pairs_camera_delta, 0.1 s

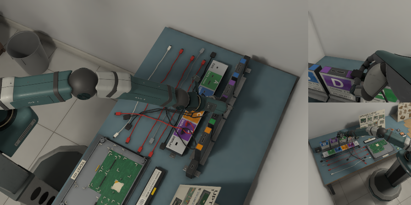R 278 -2 1422, 43 -15 89, 82 48 -31, 9, tips 19 29 107, 18 62 107, 7 44 68. Base. Camera 1431, -7 -44 -89

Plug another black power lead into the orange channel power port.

position x=+0 y=+0 z=+2 rotation rx=+0.2 ry=-0.1 rz=-0.1 grip=-9 thumb thumb_x=+0 thumb_y=+8 thumb_z=-3 index index_x=+1 index_y=-8 index_z=-3 middle middle_x=+0 middle_y=+0 middle_z=-2 | base forward=+0 left=+0 turn_left=+0.0
